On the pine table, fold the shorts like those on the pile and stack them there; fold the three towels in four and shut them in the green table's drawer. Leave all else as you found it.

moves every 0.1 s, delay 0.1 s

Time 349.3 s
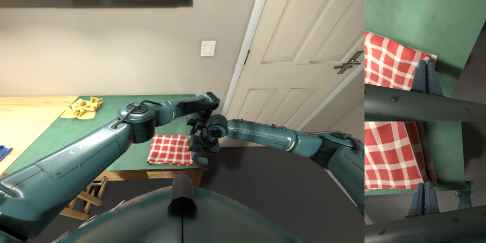C545 R513628318473596500596527500002e599570293 L513627352472596500596528501003e472557305 E500545

R503508500500500497500 L503508501499500497500
R503508499499500497500 L503509500500500497500
R502506499 L503507500
R502505499500500499500 L501504501500500498500
hold
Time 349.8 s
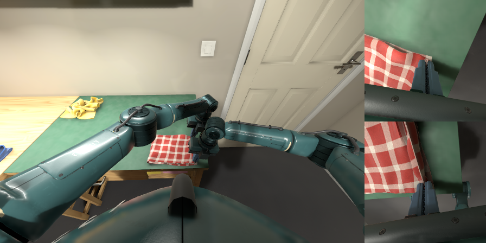C545 R514631318476597500597524500002e598571293 L515630352477597499597523500003e472559304 E500545

R500501500
R500501500
hold
R500501500500500499510 L500501500500500500510
R501501500500500497507 L501501500500500498506
R502500501500500495507 L503501500500500496505
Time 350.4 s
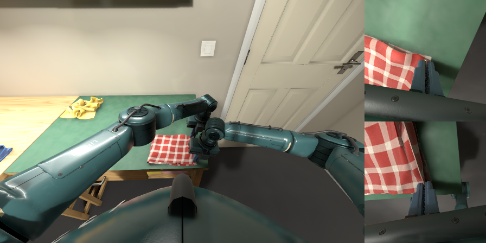C545 R515632317478598500598522500010e597571294 L515631352478598499598522501012e471559305 E500545

R503500500500500495500 L504500500500500495500
R503500500500500495508 L504500500500500494510e489497505
R503499500500500494500 L503500500500500494500
R503499500500500494505 L503500500500500495506
R503500500500500496500 L503500500500500496500
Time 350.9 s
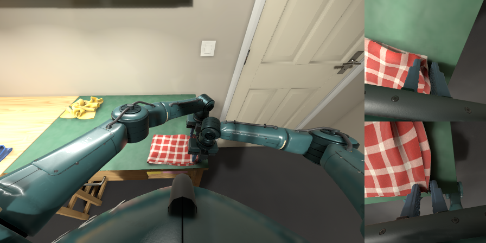C545 R516631317488599500599512500023e594570296 L517630352488599499599512501023e466558307 E500545

R503501500500500498506 L503501499500500498505
R503500500500500499500 L503501500
R504500500 L504500500
R504497500 L504497500
R504493500 L504493500
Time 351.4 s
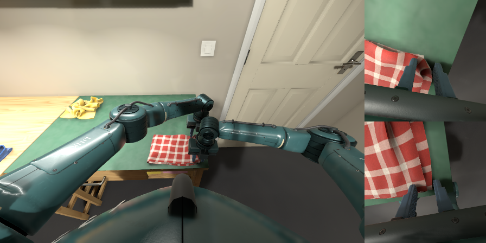C545 R518631317491600500600509500030e595569296 L519631352491600499600509501030e467558306 E500545

R503487500 L503487500
R502481500 L503481500
R501474500 L501474500
R501471500 L500470500
R500481500 L500481500
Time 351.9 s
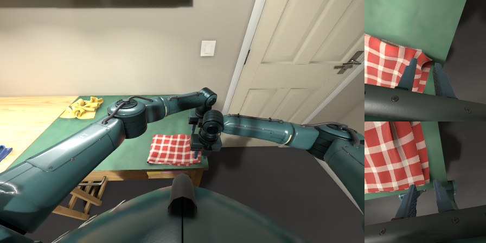C545 R520621317491600500600509500030e597565297 L520620352491600500600509501030e465553308 E500545

hold
R500500500 L500500500
hold
L499499500
R499498503500497499500 L494498501500497499500
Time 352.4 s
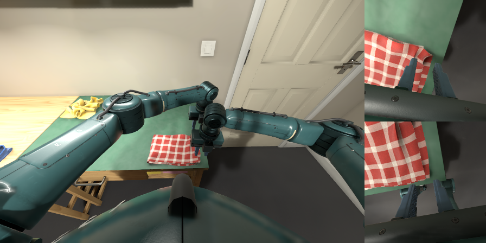C545 R520618317491600500600509500030e597564297 L520617352491600499600509501030e464552309 E500545

R499495506500493499500 L486497502500493499500
R498493510500489498500 L478495503501488498500e472495507
R497492513501486498503 L473493504501485498503
R496492514501485498500e491488509 L471493505500485498500
R496492514501485498500 L472494505500485497500
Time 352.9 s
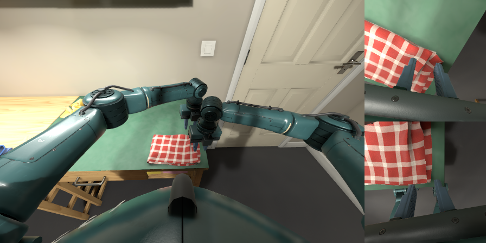C545 R518614323495600499597505522033e593560301 L508614354494600499597506523033e450550312 E500545

R496493514501484498500 L472495505501485497500
R496494515501484498500 L472495505501485498500
R496496515501485497500 L473496505501484498500
R495497515501485497500 L474497506501484498500
R494498516501485498500 L475499506501485498500
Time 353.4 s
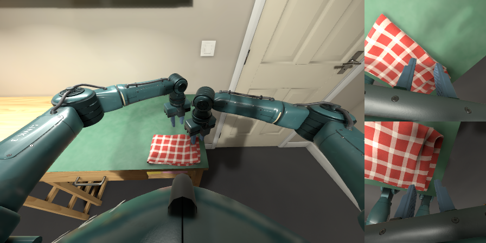C545 R516611331500600500587501550033e586556305 L493611357499600500586500551033e433550311 E500545

R495499516501485498500 L476500506501485498503e479497497
R495500516502484498500 L476500507501485499500
R494500517503484499503 L476500508502485499500
R493501518503485499500 L476501508502485499500
R492501518502485499500 L476501508502484498500
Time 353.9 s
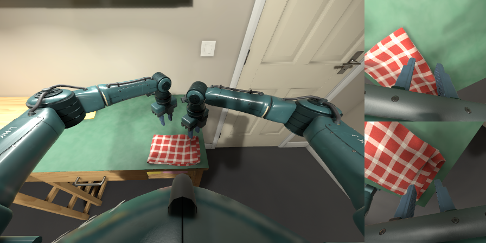C545 R512611341502600503568496573036e580554308 L479611361502600503568496574036e422549309 E500545

R492501518502485498500 L477501509503484498500
R492502518503485498500 L477502509503485499500
R491503518503485499500 L477503509502485499500
R491504519503484499500 L478504509502485499500
R491504519503484499500 L478504510502485499500
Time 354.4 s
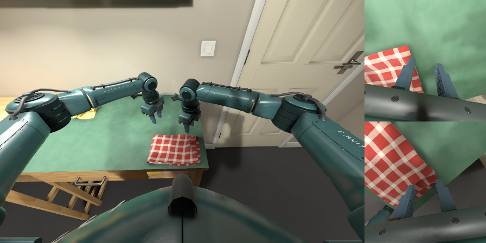C545 R508613351503600509543491590036e572553310 L466613366503600509543491590036e414551306 E500545

R490505519503485499500 L479504511503485499503
R490506520502485498500 L480505511503485499500
R490507519502485498500 L482505510502485499500
R492505514502489499500 L485504507502489499500e495498499
R495503508502494500500 L491503504501493499500
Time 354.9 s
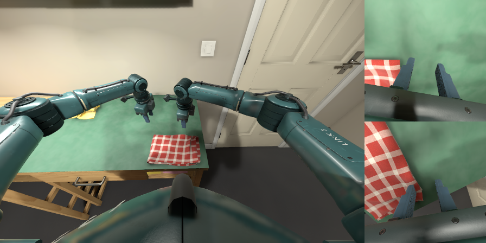C545 R503616361503599513517487598036e562554311 L456615371502599513517486598039e410551304 E500545

R498501504501497500500 L496501502
hold
hold
hold
B500502500
B501504501
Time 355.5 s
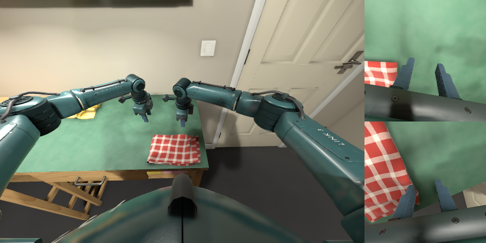C545 R502616362502599514514486598036e561554311 L455615372502599514514486598039e409551304 E500545

B502506501
B502509501
B502512502
L500500500 B503515503
B504517503
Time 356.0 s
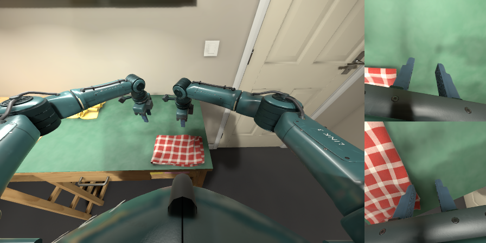C545 R502616362502599514514486598036e562554311 L455615372502599514514486598039e410551304 E500545

B505519503
B505521503
B505523504
B505525504
B506528504
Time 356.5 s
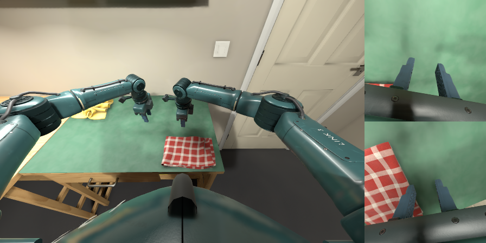C545 R502616362502599514514486598036e562554311 L455615372502599514514486598039e410551304 E500545

B507530505
B507531505
B507532505
R500500500 B507534505
B508535506
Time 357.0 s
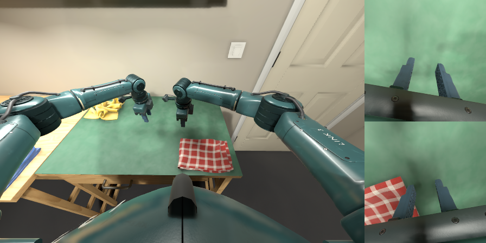C545 R502616362502599514514486598036e561554311 L455615372502599514514486598039e409551304 E500545

B508536506
B508537506
B508538506
B509539506
B509539507
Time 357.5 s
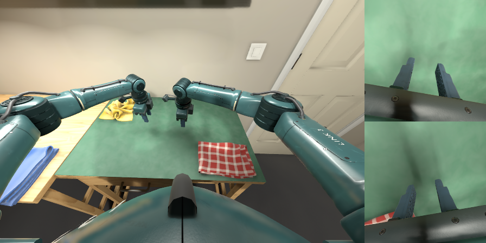C545 R502616362502599514514486598036e561554311 L455615372502599514514486598039e410551304 E500545

B509539507
B508538506
B508539506
B508538506
B509538506
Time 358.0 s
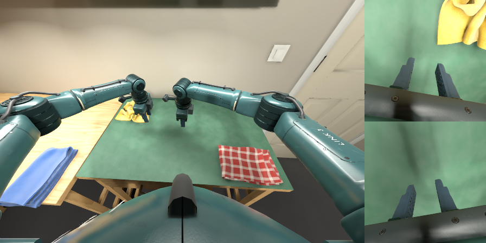C545 R502616362502599514514486598036e562554311 L455615372502599514514486598039e410551304 E500545

B508537506
B508536506
B508535506
B508534505
B507533505
